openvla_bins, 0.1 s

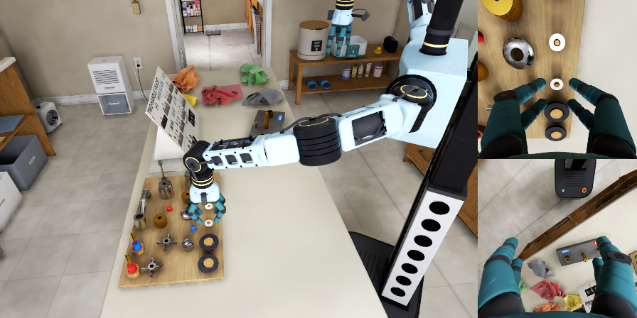R 377 -428 1197, 4 80 60, -50 54 -68, 112, tips 19 -66 131, 19 66 131, -19 66 131, -19 -66 131. L -93 170 952, 4 79 61, 100 -8 4, 33, tips 19 24 131, 19 -25 131, -19 -25 131, -19 24 131. Base. Camera 767, -4 -80 -61

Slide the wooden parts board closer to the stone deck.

128 128 128 128 128 128 255 128 128 128 128 128 128 128 128 128 128 128 128 128 131 133 128 128 128 74 128 128 128 128 128 128 128 128 128 128 128 128 128 128 128
